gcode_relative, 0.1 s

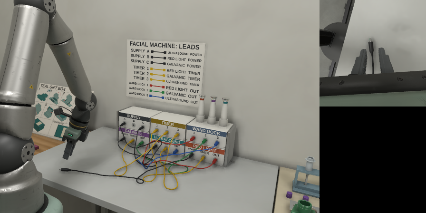R 332 148 71, -16 29 -94, 88 48 0, 23. Base. Camera -280 -630 509, 82 51 -25, 53 -84 4

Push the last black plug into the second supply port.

G91 G1 X-1.8 Y0.7 Z-5.2 A0.4 B0.3 C0.8 S23.2
